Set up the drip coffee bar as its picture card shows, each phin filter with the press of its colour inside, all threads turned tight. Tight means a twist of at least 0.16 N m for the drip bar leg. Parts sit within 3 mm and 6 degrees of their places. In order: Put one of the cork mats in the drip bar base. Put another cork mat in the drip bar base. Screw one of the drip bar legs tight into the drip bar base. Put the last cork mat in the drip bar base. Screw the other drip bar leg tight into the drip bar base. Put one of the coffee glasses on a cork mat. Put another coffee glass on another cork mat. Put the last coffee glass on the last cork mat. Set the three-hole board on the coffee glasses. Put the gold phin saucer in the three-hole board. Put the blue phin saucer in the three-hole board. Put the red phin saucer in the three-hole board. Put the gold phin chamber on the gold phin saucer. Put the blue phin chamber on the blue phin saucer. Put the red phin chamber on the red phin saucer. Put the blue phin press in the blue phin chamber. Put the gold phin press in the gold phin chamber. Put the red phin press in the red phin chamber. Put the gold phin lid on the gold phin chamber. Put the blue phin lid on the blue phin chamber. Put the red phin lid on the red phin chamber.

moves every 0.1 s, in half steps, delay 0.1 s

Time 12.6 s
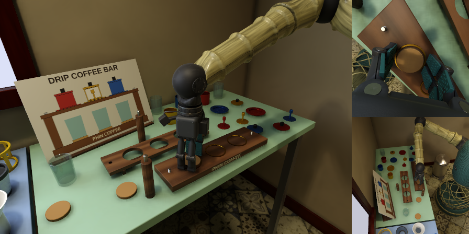C527 R507597374500600500535500594065e610498421

R467432508500494500500
R442426514501490498503
R424428518501488498500
R417434515500486500504
R411446503500484500500
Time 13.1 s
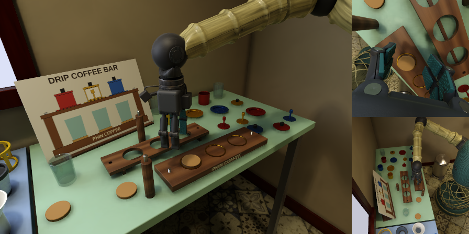C527 R496580377500600500529500596068e605493417

R404456491500484500500
R400470473500482500500
R401482460501480503504
R405494449501480503500
R406500442501482503500e409510449
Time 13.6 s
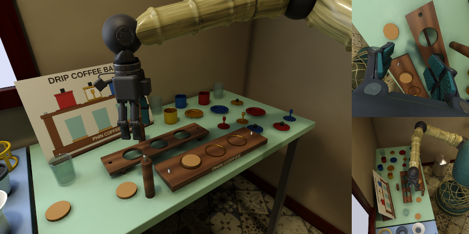C527 R468569372500600499511501599073e584495408

R408508437502482501500
R412512434502480501500
R414516435499480502500
R414520435499482502500
R417530437501482503500
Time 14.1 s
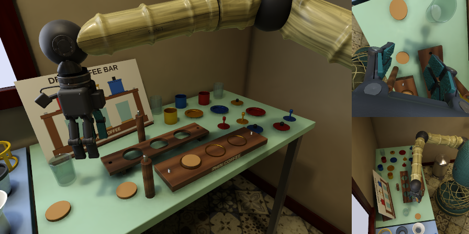C527 R444571355501600499493501600073e559500394

R419540438501484503500e423534435
R427556444501486503500
R439570452501486503500
R459578466501488503500
R478576482501492503500
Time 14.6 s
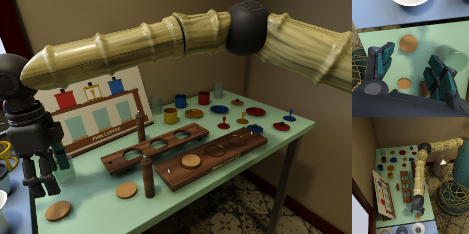C527 R425585341501600499479501598073e539512378

R490560493
R499540497
R501520498500500500500
hold
R500500500
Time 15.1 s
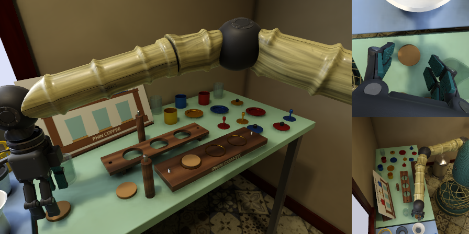C527 R423596339500600500476500597073e535520376

hold
R502502501500500500496
R503520499
R504538497
R502538496
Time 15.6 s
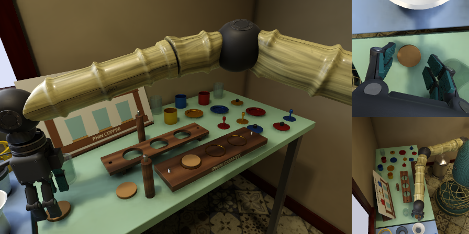C527 R423599339500600500476500597069e535521376

R501528498
hold
R500504500
R500500500500500500480
hold
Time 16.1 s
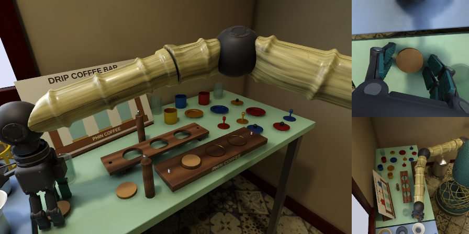C527 R423604339500600500476500597069e535524377

hold
hold
hold
hold
R504478502e506482501
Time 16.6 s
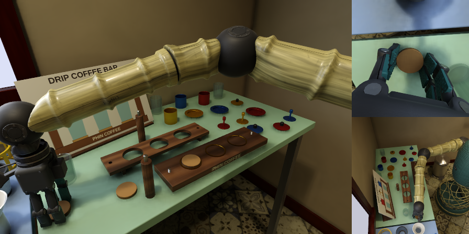C527 R423604339500600500477500597054e535524377

R509458509500502500500e512466504
R531448527500508500500e533456528
R555452547500512500500e554458553
R571458564500516500500e567458567
R577468565498518499500e574462568
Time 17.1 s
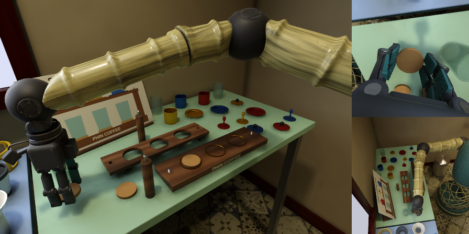C527 R430595344500600500481500598054e541515382

R579472566498518499500
R582472569499520497500
R581472571499524497500
R582474569501524498500
R584476566501524498500
